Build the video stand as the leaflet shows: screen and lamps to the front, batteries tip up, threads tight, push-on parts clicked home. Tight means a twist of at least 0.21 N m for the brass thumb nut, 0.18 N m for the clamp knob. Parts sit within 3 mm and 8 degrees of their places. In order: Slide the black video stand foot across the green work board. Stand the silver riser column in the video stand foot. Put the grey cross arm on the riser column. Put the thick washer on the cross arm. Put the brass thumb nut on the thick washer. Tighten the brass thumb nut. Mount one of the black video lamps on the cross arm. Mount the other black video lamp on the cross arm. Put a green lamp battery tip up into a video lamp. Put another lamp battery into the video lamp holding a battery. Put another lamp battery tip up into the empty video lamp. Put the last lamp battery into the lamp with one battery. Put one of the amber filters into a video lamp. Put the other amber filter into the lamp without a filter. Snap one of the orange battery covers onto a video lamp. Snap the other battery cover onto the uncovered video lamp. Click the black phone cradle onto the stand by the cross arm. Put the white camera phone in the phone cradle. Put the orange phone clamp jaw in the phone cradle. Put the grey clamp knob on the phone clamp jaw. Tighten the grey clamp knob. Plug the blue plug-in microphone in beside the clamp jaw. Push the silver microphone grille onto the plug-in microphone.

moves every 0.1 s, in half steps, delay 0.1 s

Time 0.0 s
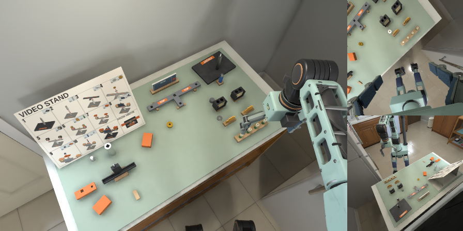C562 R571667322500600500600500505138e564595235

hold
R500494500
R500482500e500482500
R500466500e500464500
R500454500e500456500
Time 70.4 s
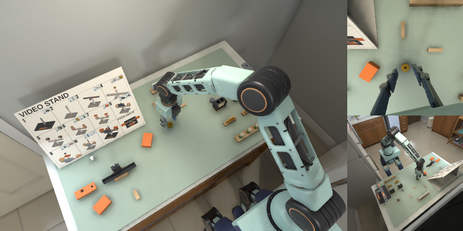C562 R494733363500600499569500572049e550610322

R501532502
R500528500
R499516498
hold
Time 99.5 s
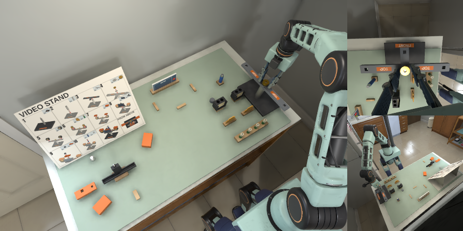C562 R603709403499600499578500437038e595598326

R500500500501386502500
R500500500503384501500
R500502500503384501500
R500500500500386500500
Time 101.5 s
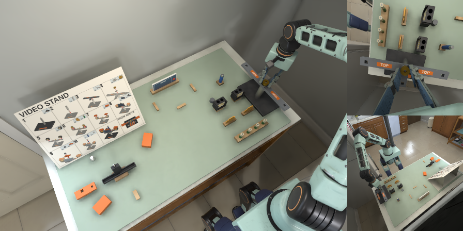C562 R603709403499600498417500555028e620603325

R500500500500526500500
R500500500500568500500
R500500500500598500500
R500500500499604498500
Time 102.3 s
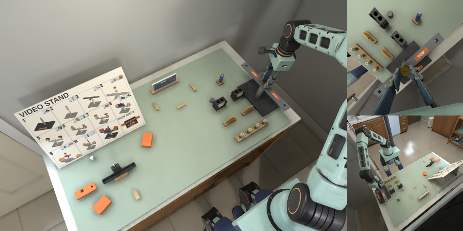C562 R603709403498600498516502599028e610600325

R500500500500608500500
R500500500499608498500
R498500501499606498500
R498500501499606498500
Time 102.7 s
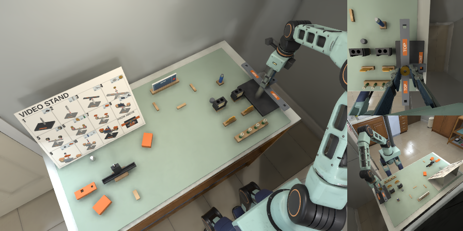C562 R603709403498600498577502564028e606599325

R498500501499606498500
R498500501499606498500
R498500501499604498500
R498500501499606498500
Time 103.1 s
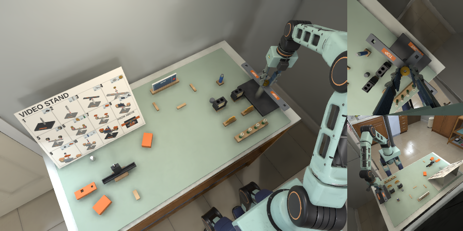C562 R603709403498600498599502488028e600598326

R498500501499608498500
R498500501499606498500
R498500501499606498500
R498500501499608498500
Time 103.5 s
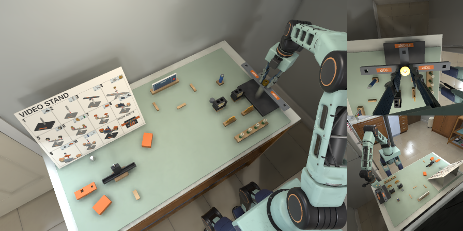C562 R603709403498600498551500414028e591599327

R498500501499606498500
R500500500499608498500
R500500500499606498500
R498500501501606497500
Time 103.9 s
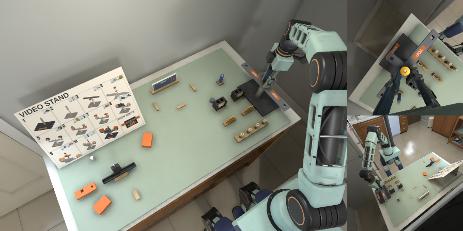C562 R603709403498600498473498404028e585600328

R498500501501582497500e482502497
R498500501501540497500
R500498500500512500500
hold
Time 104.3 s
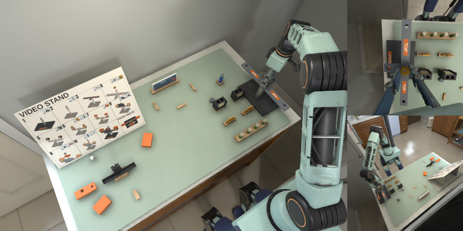C562 R603709403499600499433499426028e583601327

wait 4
R501496497
hold
hold
R501496497500502500511
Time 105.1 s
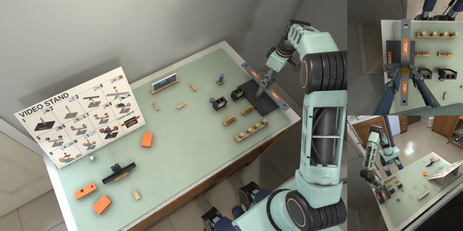C562 R603709403499600499432499427028e583601327

hold
hold
hold
R498502501
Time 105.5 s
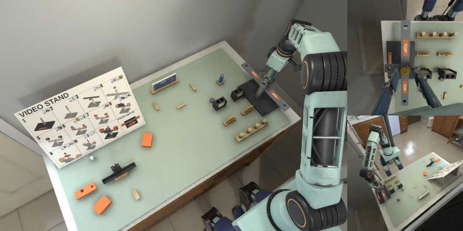C562 R603708402499600499432499427039e583600327

hold
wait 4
R500502500
hold
R500502500
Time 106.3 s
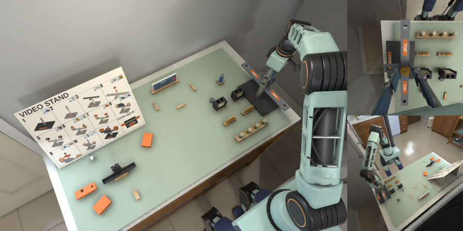C562 R603709403499600499432499427039e583600327

hold
hold
R500500500500500500461
hold
hold
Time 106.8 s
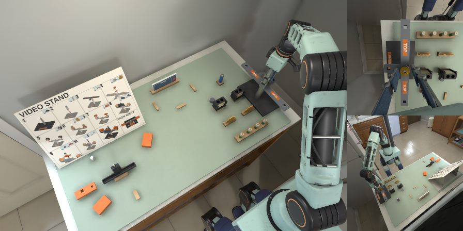C562 R603709403499600499432499427038e583601327

hold
hold
hold
R500500500500506500500
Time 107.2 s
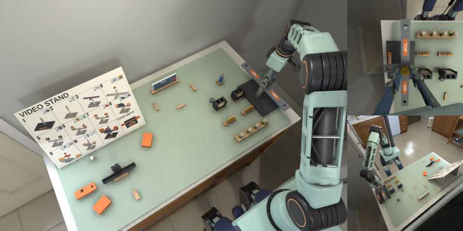C562 R603709403499600499432499427028e583601327

R500500500500532500500
R498500501500556500500
R498498501500544500500
hold
